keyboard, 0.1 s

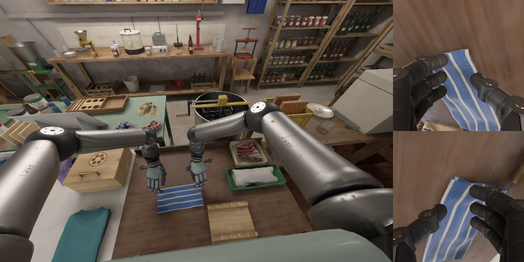R 1 728 299, -1 92 -39, 53 -33 -78, 28, tips 0 -24 145, 23 22 146, 0 22 146, -23 22 147. L -196 725 271, 10 91 -40, 35 34 87, 28, tips 0 24 145, 23 -22 147, 0 -22 147, -23 -22 147. Base. Camera 777, 0 73 69, 100 0 0

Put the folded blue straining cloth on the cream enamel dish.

R> r4 w2 i1 x1 L> r4 w2 i1 x1
